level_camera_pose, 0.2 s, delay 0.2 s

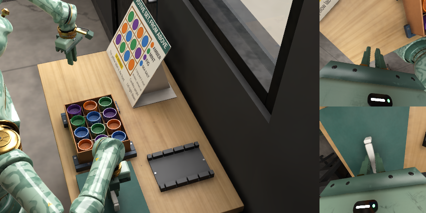R -129 1209 798, 0 100 -1, 94 1 33, 15. L -318 1113 1336, 1 100 -1, -43 -1 -90, 14. Base. Camera 1258, 1 71 70, 100 -2 0
R468802449500600499594501533015 L420778584501600499457499410014 B500500500

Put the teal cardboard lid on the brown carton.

R468802449500600499594501533000 L420779586500600500457500410014
